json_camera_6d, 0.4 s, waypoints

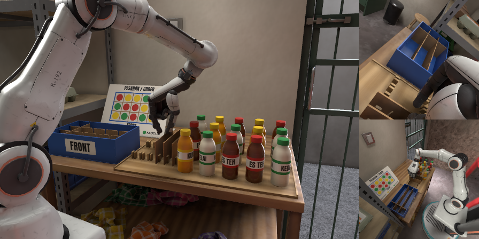R -57 33 952, 1 97 25, -95 -7 31, 2, tips 21 50 177, 23 84 178, 9 62 106, -14 57 94, -30 56 85. Camera 379, 0 -97 -25
{"arm": {"position": [-0.057, 0.033, 0.952], "rotation": [-0.319, 0.239, -0.917, -0.948, -0.072, 0.311], "gripper": 0.002, "thumb": [0.021, 0.050, 0.177], "index": [0.023, 0.084, 0.178], "middle": [0.009, 0.062, 0.106], "ring": [-0.014, 0.057, 0.094], "little": [-0.030, 0.056, 0.085]}}

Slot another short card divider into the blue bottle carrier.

{"arm": {"position": [-0.058, 0.053, 0.957], "rotation": [-0.318, 0.240, -0.917, -0.948, -0.081, 0.308], "gripper": 0.002, "thumb": [0.021, 0.049, 0.177], "index": [0.022, 0.084, 0.178], "middle": [0.009, 0.062, 0.106], "ring": [-0.014, 0.057, 0.093], "little": [-0.030, 0.056, 0.084]}}
